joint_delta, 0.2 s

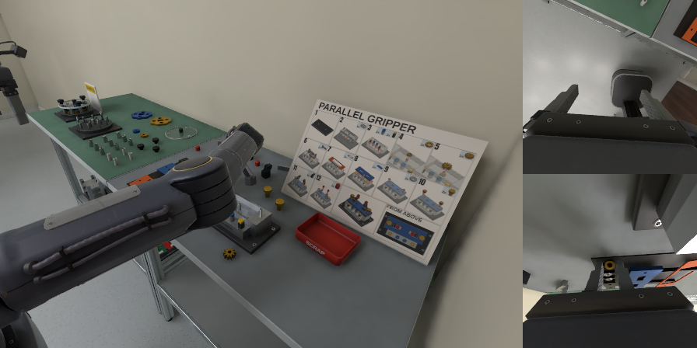R joints 26 76 54 45 141 -65 -72, 694 -160 21, 16 57 -80, -96 26 -1, 23. L joints -1 12 -3 94 -20 74 3, 434 297 230, 0 0 -100, 0 -100 0, 110. Torso joints 526. Base. Camera 93 -574 494, 78 33 -53, 41 -91 4

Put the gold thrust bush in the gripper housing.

R500500500498500499499477
